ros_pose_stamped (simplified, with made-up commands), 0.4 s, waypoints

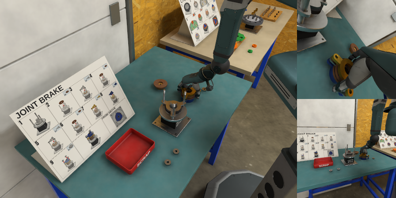R 358 369 35, 8 -4 -100, 55 83 1, 56, tips 16 -2 124, 15 95 125, 6 43 74. Base. Camera -464 643 790, 73 -7 -69, -10 -100 0
pose: {position: {x: 0.3581, y: 0.3695, z: 0.0348}, orientation: {x: 0.288, y: 0.957, z: -0.007, w: 0.045}}
gripper: {position: 0.0560}
thumb: {thumb_x: 0.0157, thumb_y: -0.0020, thumb_z: 0.1245}
index: {index_x: 0.0154, index_y: 0.0948, index_z: 0.1253}
middle: {middle_x: 0.0060, middle_y: 0.0432, middle_z: 0.0735}
base: {forward: 0.0000, left: 0.0000, turn_left: 0.000}

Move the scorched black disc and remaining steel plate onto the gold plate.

pose: {position: {x: 0.3582, y: 0.3697, z: 0.0547}, orientation: {x: 0.287, y: 0.957, z: -0.007, w: 0.045}}
gripper: {position: 0.0561}
thumb: {thumb_x: 0.0158, thumb_y: -0.0017, thumb_z: 0.1245}
index: {index_x: 0.0154, index_y: 0.0960, index_z: 0.1254}
middle: {middle_x: 0.0061, middle_y: 0.0432, middle_z: 0.0737}
